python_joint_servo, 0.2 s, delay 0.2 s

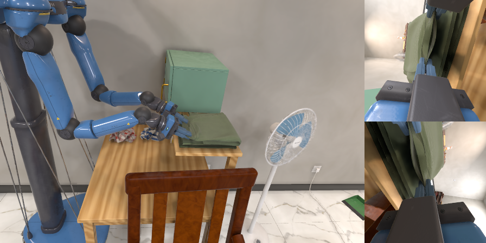R joints 2 6 107 3 -46 -93, 664 -228 394, 92 1 -40, 40 0 92, 6. L joints -32 18 88 -16 -41 -65, 664 -107 392, 86 -34 -38, -41 0 -91, 7. Torso joints 841. Base. Camera 496 -1095 932, 14 87 -47, 99 -10 10
right.servo_j([0.038, 0.097, 1.863, 0.059, -0.802, -1.631])
right.gripper.move(0.006)
left.servo_j([-0.564, 0.319, 1.544, -0.273, -0.710, -1.135])
left.gripper.move(0.007)
torso.move(0.841)
base.move(0.000, 0.000, 0.000)

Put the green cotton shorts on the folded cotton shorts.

right.servo_j([0.040, 0.068, 1.901, 0.065, -0.788, -1.635])
right.gripper.move(0.024)
left.servo_j([-0.576, 0.293, 1.585, -0.299, -0.709, -1.121])
left.gripper.move(0.024)
